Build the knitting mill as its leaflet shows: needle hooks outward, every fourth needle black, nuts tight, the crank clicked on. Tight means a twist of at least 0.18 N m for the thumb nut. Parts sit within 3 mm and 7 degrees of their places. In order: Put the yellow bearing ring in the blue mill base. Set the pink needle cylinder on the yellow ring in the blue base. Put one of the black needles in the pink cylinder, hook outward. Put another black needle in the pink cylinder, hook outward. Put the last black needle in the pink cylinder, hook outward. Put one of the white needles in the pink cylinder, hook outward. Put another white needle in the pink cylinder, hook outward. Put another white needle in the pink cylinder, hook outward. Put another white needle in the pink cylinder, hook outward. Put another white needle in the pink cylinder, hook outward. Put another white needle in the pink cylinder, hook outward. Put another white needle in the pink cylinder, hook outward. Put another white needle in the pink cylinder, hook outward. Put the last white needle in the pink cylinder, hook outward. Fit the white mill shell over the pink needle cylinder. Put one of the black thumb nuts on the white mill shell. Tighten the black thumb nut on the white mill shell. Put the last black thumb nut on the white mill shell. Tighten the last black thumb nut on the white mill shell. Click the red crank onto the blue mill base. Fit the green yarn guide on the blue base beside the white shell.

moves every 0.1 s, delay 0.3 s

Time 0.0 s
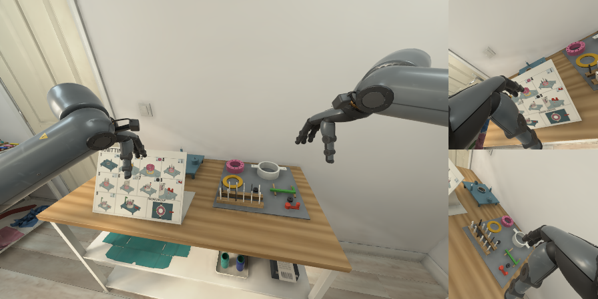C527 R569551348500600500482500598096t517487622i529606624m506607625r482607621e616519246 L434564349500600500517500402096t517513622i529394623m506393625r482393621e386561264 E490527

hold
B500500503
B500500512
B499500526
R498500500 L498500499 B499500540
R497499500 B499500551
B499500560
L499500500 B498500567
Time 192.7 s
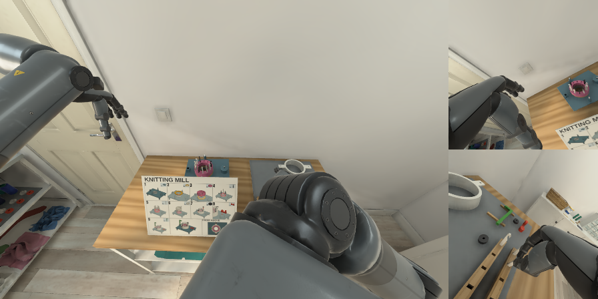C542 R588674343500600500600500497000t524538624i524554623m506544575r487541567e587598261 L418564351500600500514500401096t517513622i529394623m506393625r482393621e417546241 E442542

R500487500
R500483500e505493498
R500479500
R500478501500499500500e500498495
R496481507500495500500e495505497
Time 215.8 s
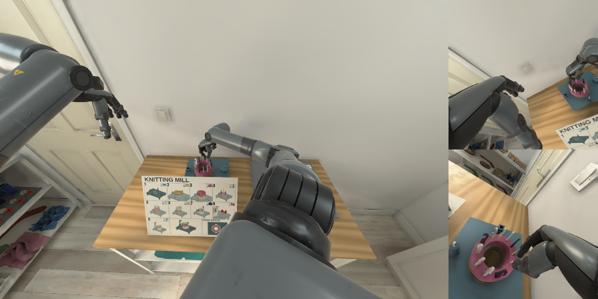C542 R476658412506600500408505539000t524534624i525558624m506544575r487541567e552591337 L418564351500600500514500401096t517513622i529394623m506393625r482393621e417546241 E442542

R520491491500512500500
R534499484500522501500
R546505478500530501500
R552506475500534501500e541511458
R554506474500535501500
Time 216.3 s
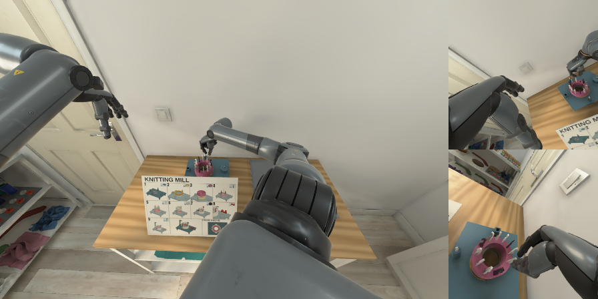C542 R482651409506600499414505551001t524535624i525559625m506544575r487541567e564588332 L418564351500600500514500401096t517513622i529394623m506393625r482393621e418546241 E442542

R555507475501535500500
R554508475501535500500
R554508475500536500500
R555508475500536500500
R555508475500535500500
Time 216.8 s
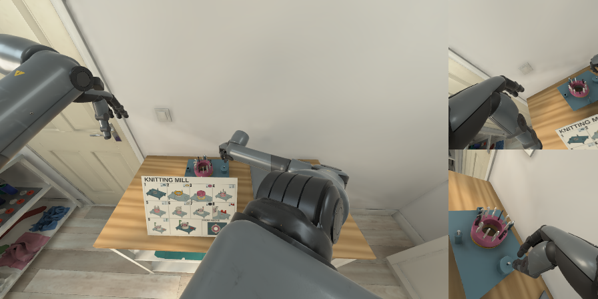C542 R510655396502600498461503592001t524535624i525559625m506544575r487541567e582596308 L418565351500600500514500401096t517513622i529394623m506393625r482393621e417546241 E442542

R555508474500535499500e502511459
R554508474500536499500e499510462
R554508474500536499500e496509465
R554508474500535499500e494509468
R554508474500535499500e492509472
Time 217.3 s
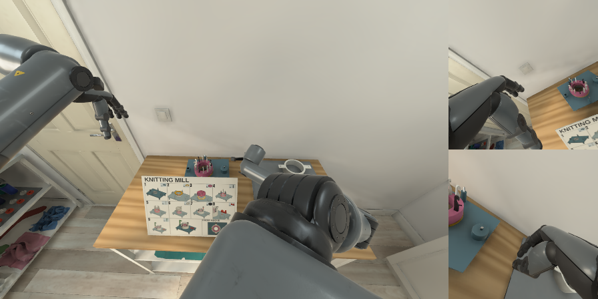C542 R542658382500600498532502595001t524535624i525559625m506544575r487541567e584603284 L418564351500600500514500401096t517513622i529394623m506393625r482393621e417546241 E442542

R554509474500536500500e490509476
R553509473500536500500e489508481
R553509473499535499500e489508485
R553508474499535499500e489508490
R551508475500534499500e489508494
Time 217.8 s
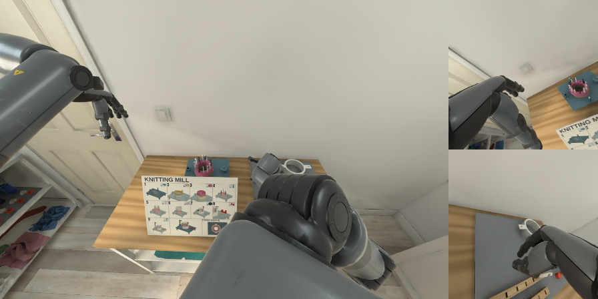C542 R568661370498600500580501560001t524535624i525559625m506544575r487541567e581607269 L418564351500600500514500401096t517513622i529394623m506393625r482393621e417546241 E442542

R545510477499531499500e493506498
R531512483499522500500e500500502
R518512490499512500500e506496504
R508508496499505499500e505496503
hold
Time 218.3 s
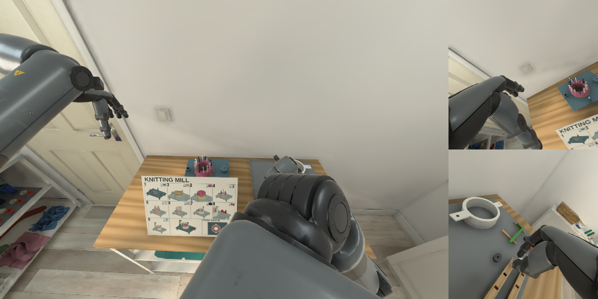C542 R595665357500600501600500505001t524535624i525559625m506544575r487541567e577609266 L418564351500600500514500401096t517513622i529394623m506393625r482393621e417546241 E442542

R499500500500500500500
hold
hold
Rt500496500i500503500
hold
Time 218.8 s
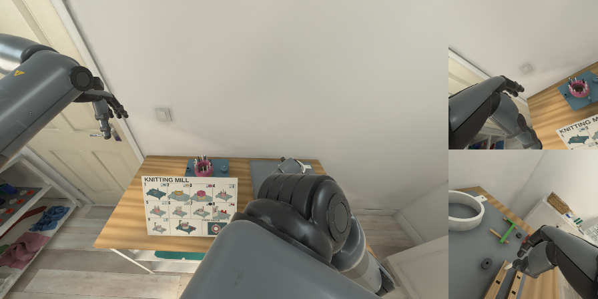C542 R598668356500600500600500498001t524535624i525559625m506544575r487541567e579608266 L418565351500600500514500401096t517513622i529394623m506393625r482393621e417546241 E442542

hold
Ri500502500
hold
hold
hold
hold
